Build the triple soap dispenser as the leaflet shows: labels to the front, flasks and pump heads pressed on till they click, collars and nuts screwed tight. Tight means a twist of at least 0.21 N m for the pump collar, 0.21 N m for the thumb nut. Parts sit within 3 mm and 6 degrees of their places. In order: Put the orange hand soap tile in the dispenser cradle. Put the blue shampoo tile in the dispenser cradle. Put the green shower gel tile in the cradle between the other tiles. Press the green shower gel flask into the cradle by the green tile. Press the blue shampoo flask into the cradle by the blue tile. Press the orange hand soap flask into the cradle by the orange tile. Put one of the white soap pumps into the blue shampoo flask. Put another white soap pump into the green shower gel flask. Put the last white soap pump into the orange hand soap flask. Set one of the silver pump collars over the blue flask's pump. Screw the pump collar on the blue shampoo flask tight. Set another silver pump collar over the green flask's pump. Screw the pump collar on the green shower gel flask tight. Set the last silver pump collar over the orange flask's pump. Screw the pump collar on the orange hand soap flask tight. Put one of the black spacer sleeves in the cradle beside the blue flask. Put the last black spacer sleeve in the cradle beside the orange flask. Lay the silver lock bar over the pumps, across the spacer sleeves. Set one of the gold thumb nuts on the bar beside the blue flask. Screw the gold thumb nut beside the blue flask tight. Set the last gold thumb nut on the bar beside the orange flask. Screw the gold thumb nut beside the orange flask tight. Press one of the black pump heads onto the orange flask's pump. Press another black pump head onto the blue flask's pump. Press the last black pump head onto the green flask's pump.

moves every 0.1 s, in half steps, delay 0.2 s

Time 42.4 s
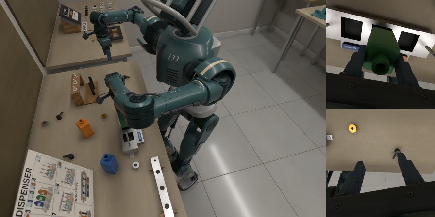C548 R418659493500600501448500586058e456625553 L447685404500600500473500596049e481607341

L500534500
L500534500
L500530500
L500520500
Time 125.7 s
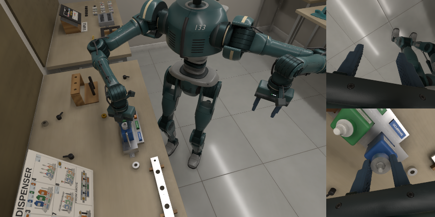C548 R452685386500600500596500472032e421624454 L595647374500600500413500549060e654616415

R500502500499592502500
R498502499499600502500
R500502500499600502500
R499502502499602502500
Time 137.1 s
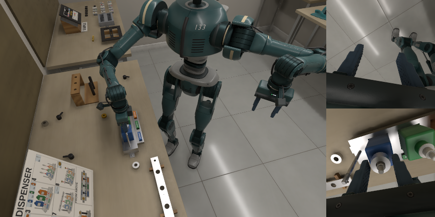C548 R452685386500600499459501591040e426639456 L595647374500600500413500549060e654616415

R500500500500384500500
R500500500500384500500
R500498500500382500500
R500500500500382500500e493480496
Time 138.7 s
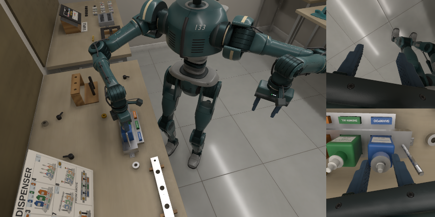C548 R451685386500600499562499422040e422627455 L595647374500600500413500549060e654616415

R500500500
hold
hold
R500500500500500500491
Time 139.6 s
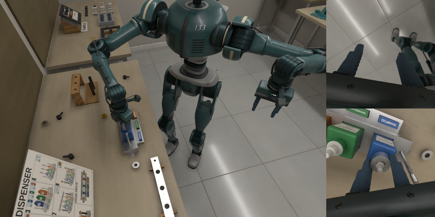C548 R451685386500600499574499433032e421625455 L595647374500600500413500549060e654616415

R500502500500568500500
R500502500500590500500
R500502500500602500500
R502502501500606500500
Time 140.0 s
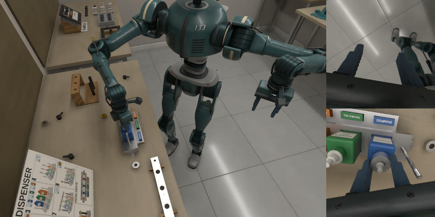C548 R451685386500600499545499411032e422627455 L595647374500600500413500549060e654616415

R502502501500606500500
R502502501500606500500e503506499
R503502499500606500500
R501502498500608500500
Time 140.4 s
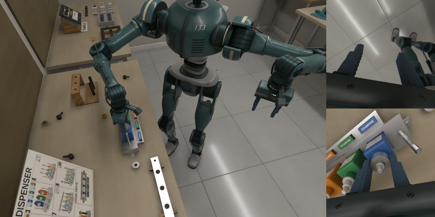C548 R451685386501600499469499405032e422630455 L595647374500600500413500549060e654616415

R501502498500608500500
R501502498500606500500
R501502498500608500500
R501502498500608500500
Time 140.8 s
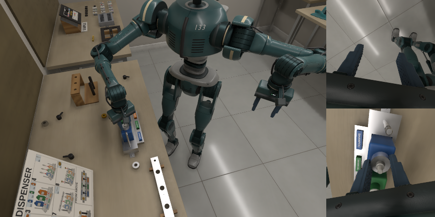C548 R451685387500600500411500455032e423633456 L595647374500600500413500549060e654616415

R501502498500606500500e504510500
R501502498500606500500
R501502498500606500500
R501502498498606499500
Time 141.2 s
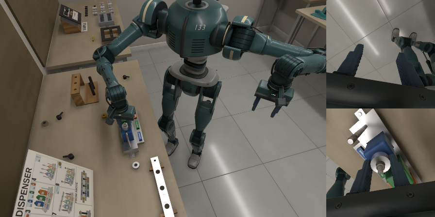C548 R452686387500600500405500532032e425636456 L595647374500600500413500549060e654616415

R501502498500608500500
R501502498500608500500
R500502500500608500500e508516502
R500502500500608500500
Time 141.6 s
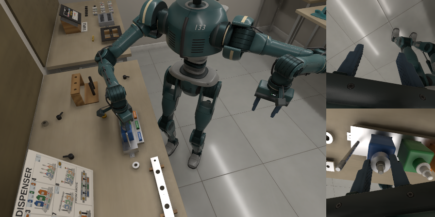C548 R452686386501600500457500590032e427640456 L595647374500600500413500549060e654616415

R500502500500606500500
R500502500500606500500
R500502500500596500500
R500502500500576500500e507512499
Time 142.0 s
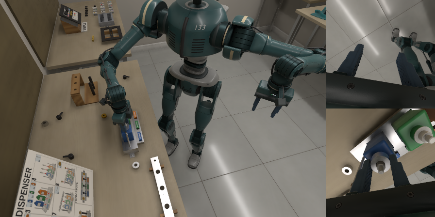C548 R451686386501600499534500594032e429644457 L595647374500600500413500549060e654616415

R502502501500546500500
R502502501500520500500
hold
hold
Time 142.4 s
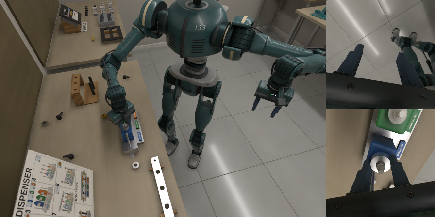C548 R451686386501600499573500568032e430646457 L595647374500600500413500549060e654616415

R502500501500500500508
hold
R500500500
hold
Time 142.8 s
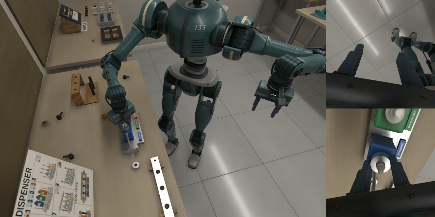C548 R452686386501600499574500567039e430646457 L595647374500600500413500549060e654616415

R498500499500494500500
R500500500500472500500
R500500500500444500500
R500500500500418500500
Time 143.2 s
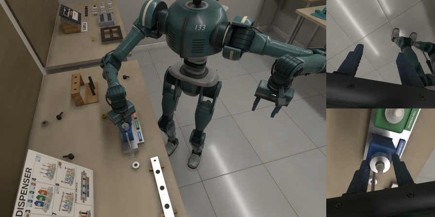C548 R452686386501600499571500571040e430646457 L595647374500600500413500549060e654616415

R500500500500398500500
R498500499500390500500e485474498
R497500501500388500500
R500498500500388500500
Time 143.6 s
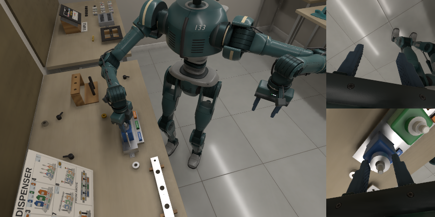C548 R452686386501600499514501599040e427642456 L595647374500600500413500549060e654616415

R500500500500388500500
R500500500500388500500
R500500500500388500500
R500500500501386498500e492480498
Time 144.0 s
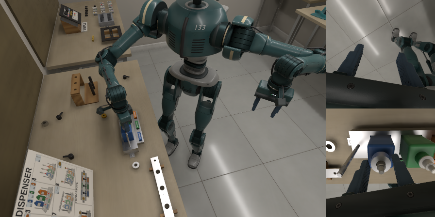C548 R451686386500600500437501577040e425638456 L595647374500600500413500549060e654616415

R500500500500388500500
R500500500500388500500
R500500500500388500500
R498500499500388500500e492480498
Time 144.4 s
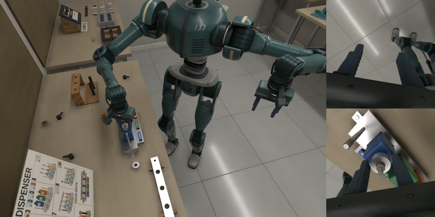C548 R452686386500600499400500505040e424634456 L595647374500600500413500549060e654616415

R500500500500390500500
R500498500500388500500
R500500500500388500500
R499500502500388500500
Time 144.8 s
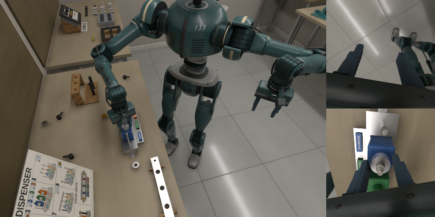C548 R452686386500600500429500430040e423631455 L595647374500600500413500549060e654616415

R500500500500388500500
R500500500500388500500e496484500
R498500499500388500500
R498500499500388500500
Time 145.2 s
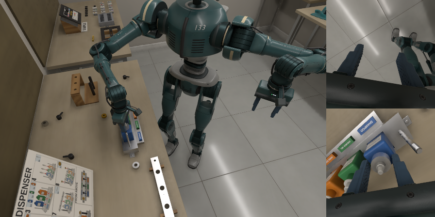C548 R452686386500600499504499400040e422628455 L595647374500600500413500549060e654616415

R500500500500388500500
R500500500500388500500
R500500500500392500500e497484498
R500500500500412500500
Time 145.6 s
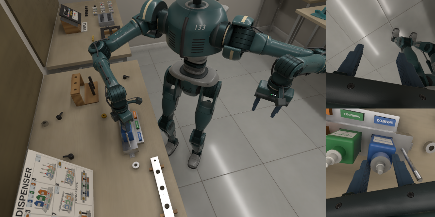C548 R451686386500600499577499436040e421626455 L595647374500600500413500549060e654616415

R500500500500436500500
R500500500500464500500
hold
hold
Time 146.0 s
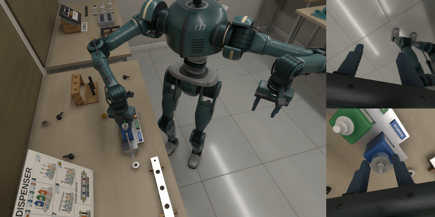C548 R452686386501600499599499489040e421624455 L595647374500600500413500549060e654616415

hold
R500500500503500499491
hold
hold
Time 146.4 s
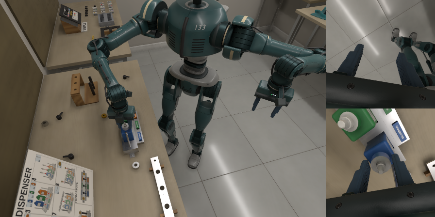C548 R451686386501600499600499491036e421624454 L595647374500600500413500549060e654616415

hold
R500500500500504500500
R500500500500526500500
R500500500500550500500
R500500500500574500500
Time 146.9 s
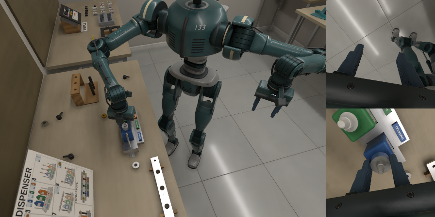C548 R452686386501600500599499488032e421624454 L595647374500600500413500549060e654616415

R500500500500592500500
R500500500500598500500
R500500500500600500500e500502500
R500500500500600500500
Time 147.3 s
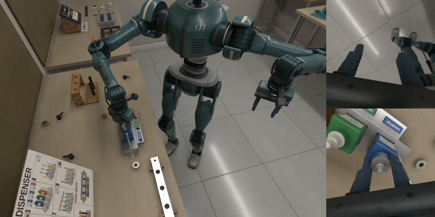C548 R452686386501600500576499435032e422627455 L595647374500600500413500549060e654616415

R500500500500600500500
R500500500500600500500
R500500500500602500500
R501500498500600500500
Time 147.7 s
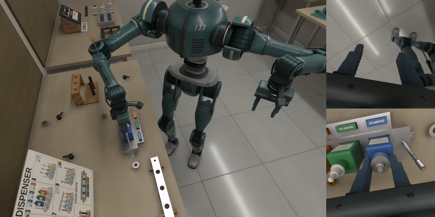C548 R451686386501600499513499401032e422628455 L595647374500600500413500549060e654616415

R501500498502600501500
R501500498500600500500
R501500498500602500500e503506499
R501500498500600500500
